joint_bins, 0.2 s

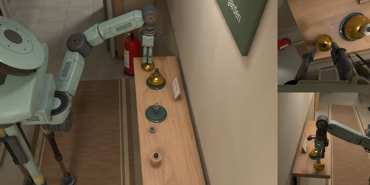R joints -80 111 72 74 74 111 13, 647 354 73, 1 0 -100, -24 -97 0, 46. Torso joints 481. Camera 522 -790 1049, 5 67 -74, 100 -6 1

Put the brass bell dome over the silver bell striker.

126 124 130 134 130 124 126 98 128
